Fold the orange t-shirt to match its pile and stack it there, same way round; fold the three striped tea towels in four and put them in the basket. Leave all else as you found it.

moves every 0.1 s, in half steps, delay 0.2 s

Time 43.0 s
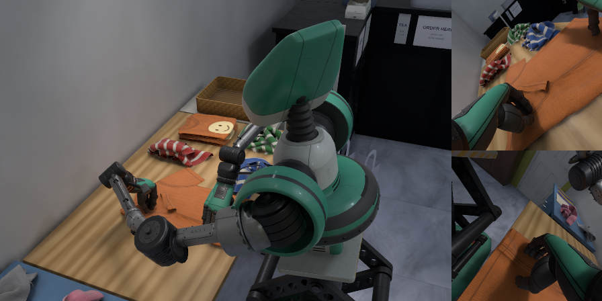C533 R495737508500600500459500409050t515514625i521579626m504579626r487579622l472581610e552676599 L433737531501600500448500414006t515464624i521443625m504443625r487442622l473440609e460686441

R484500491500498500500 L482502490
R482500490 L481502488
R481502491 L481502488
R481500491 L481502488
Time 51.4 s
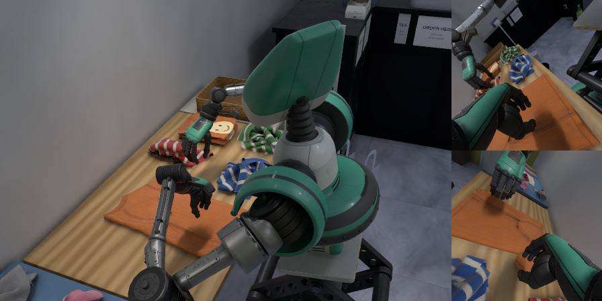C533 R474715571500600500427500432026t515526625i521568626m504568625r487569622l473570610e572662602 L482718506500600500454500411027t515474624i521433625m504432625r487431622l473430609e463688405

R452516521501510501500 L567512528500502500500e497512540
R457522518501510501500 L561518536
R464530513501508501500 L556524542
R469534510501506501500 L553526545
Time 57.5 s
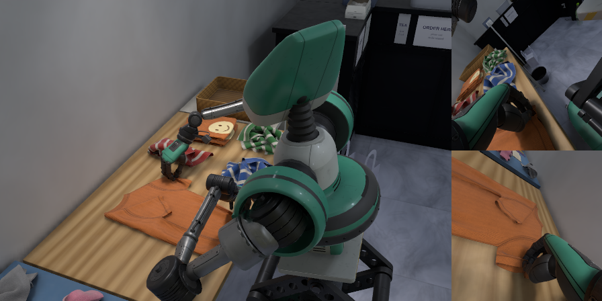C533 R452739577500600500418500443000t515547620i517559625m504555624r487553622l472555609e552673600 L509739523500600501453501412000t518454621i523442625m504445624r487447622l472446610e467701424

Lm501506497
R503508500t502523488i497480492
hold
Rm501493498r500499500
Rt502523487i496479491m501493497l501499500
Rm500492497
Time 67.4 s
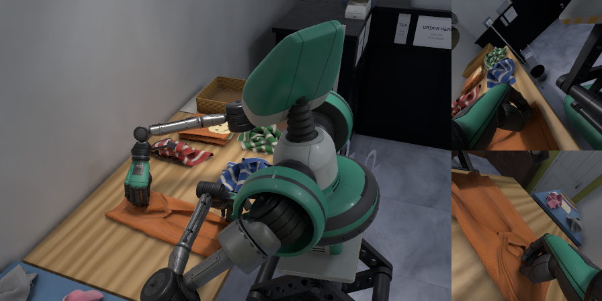C533 R431736537501600500489500401006t515536625i521558625m504557626r487558622l472560609e511678575 L503737512500600500453500412000t515454621i517441625m504446624r487448622l472446609e466698412

R501500466
R501500466m500501500
R501500466
R501500466
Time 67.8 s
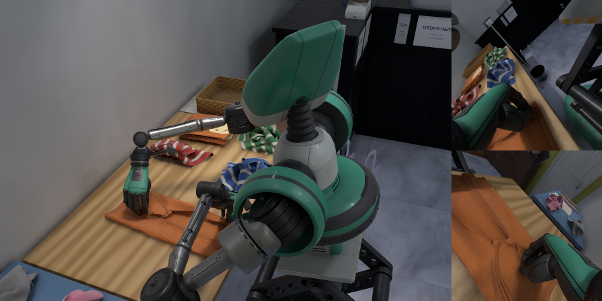C533 R432736530501600500489500401006t515536625i521558625m504557625r487558622l472560609e511679574 L503737512500600500453500412000t515454621i517441625m504446624r487448622l472446609e466698412

R500498467
R500492470
R500486476
R501480484
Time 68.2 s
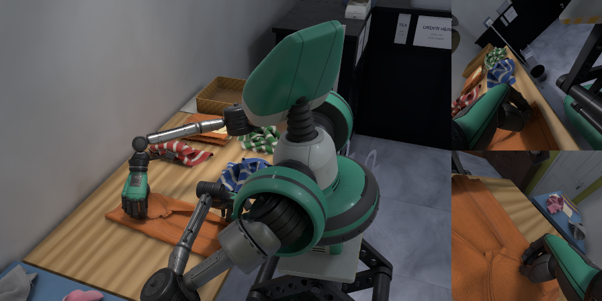C533 R432736523501600500489500401007t515536625i521558625m504558625r487558622l472560609e509679572 L503737512500600500453500412000t515454621i517441625m504446624r487448622l472446609e466698412

R501478490
R501480496
R500484497
hold
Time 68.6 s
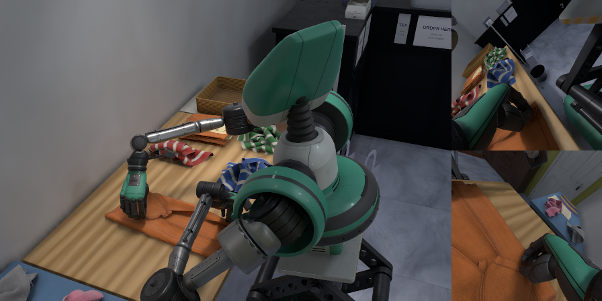C533 R432732521501600500489500401007t515536625i521558625m504558626r487558622l472560609e509678572 L503737512500600500453500412000t515454621i517441625m504446624r487448622l472446609e466698412

hold
hold
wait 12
R508500500500502500500t500498500i500502500m500502500r500502500l500502500e509494511
R517500499501506501500t500492500i500507500m500507500r500508500l500507500
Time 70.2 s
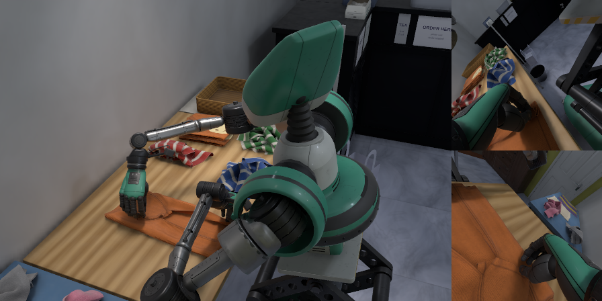C533 R432731521501600500489500401007t515536625i521558625m504558626r487558622l472560609e509677572 L503737512500600500453500412000t515454621i517441625m504446624r487448622l472446609e466698412

R528502498501510501500t500487500i500513500m500512500r500509500l500508500
R537504498499512501500t500483500i500516501m500513500r500512500l500514500
R538504499499514501500t500482500i500518500m500514500r500514500l500515500
R538502499500514500500t500485500i500515500m500516500r501512500l500515500
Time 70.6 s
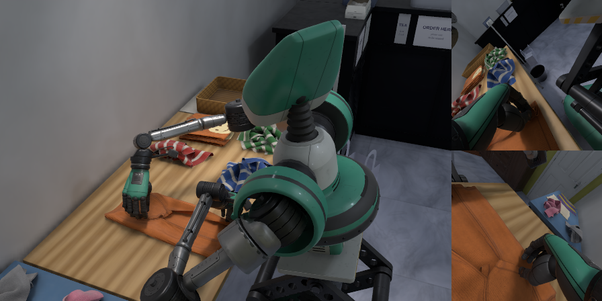C533 R436731520500600501484501401024t515527625i521567625m504567625r487566622l472567610e514677578 L503737512500600500453500412000t515454621i517441625m504446624r487448622l472446609e466698412

R537504498500512500500r500512500l501510500
R534508498500510500500r500508500
R528514498500506500500l500503499
R520518499
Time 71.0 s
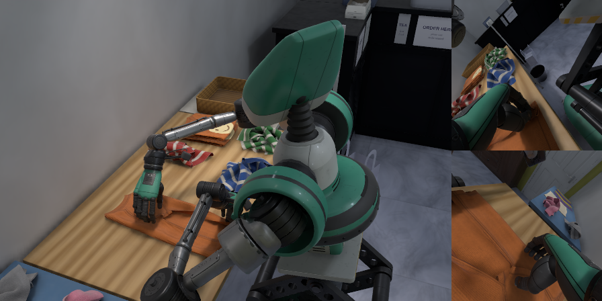C533 R444732520499600500474500403058t515511625i521584625m504584626r488581622l472584610e521678584 L503737512500600500453500412000t515454621i517441625m504446624r487448622l472446609e466698412

R513518498r500501500
R508514500l500501500
hold
hold
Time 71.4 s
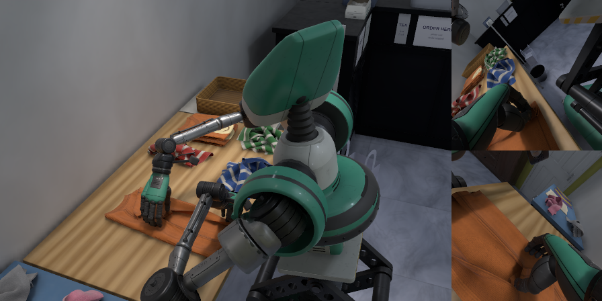C533 R448736520499600500473500404060t515510625i521584625m504585625r487584622l472586609e524680586 L503737512500600500453500412000t515454621i517441625m504446624r487448622l472446609e466698412

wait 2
R500500500
R500502500
hold
R500502500
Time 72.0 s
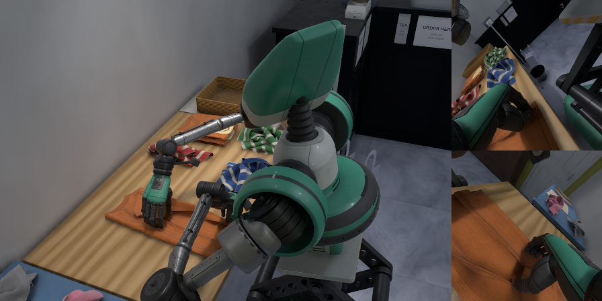C533 R448737520499600500473500404060t515510625i521584625m504585625r487585622l472587609e524680586 L503737512500600500453500412000t515454621i517441625m504446624r487448622l472446609e466698412

R500502500
R500502500
R500502500
R500502500
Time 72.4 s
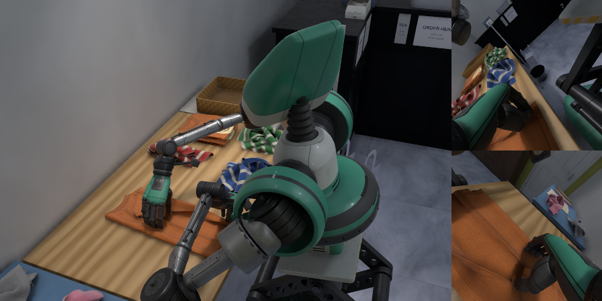C533 R448737520499600500473500404060t515510625i521584625m504585625r487585622l472587609e524680586 L503737512500600500453500412000t515454621i517441625m504446624r487448622l472446609e466698412

R501502499
hold
hold
hold
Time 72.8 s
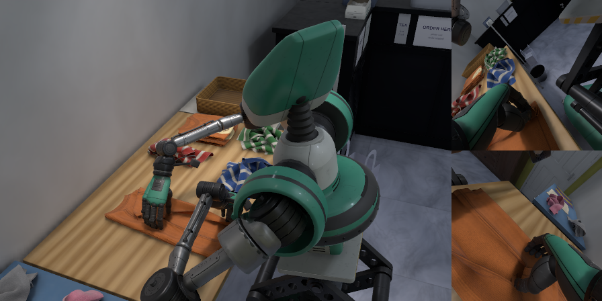C533 R448737520499600500473500404060t515510625i521584625m504585625r487585622l472587609e524680585 L503737512500600500453500412000t515454621i517441625m504446624r487448622l472446609e466698412

hold
L499500499t503481491i503518493m500504498r500498500l500498500
L500500497t501498499i503508497m500496500r500492500l500494500
L500500497t500514503i503497500m500491501r500489500l500491500
L500500497t498517503i501495499m500490501r500493499l500489500
Lt498519503i501493500m500491501r500493500l500493500
Lt499509501i500496500m500496500r500496500l500495500
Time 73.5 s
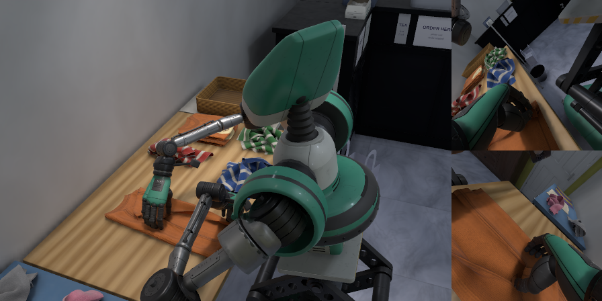C533 R448737520499600500473500404060t515510625i521584625m504585625r487585622l472587609e524680585 L503737511500600500453500412003t516459622i521441625m504441624r487440622l472440609e466698411

Lt500502500m500499500
hold
hold
L498488496t500503500i500497500m500497500r500496500l501496500
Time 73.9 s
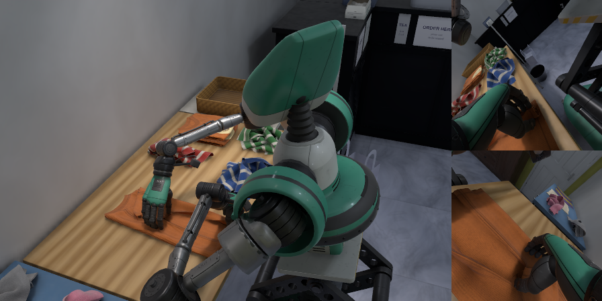C533 R448737520499600500473500404060t515510625i521584625m504585625r487585622l472587609e524680585 L503737511500600500453500412021t515471624i521435625m504435625r487435622l472433610e466698411

L497478495t500506500i500494500m500494500r500494500l501494500
L491470498501500499500
L486466504503500497500
L481474518507500495500
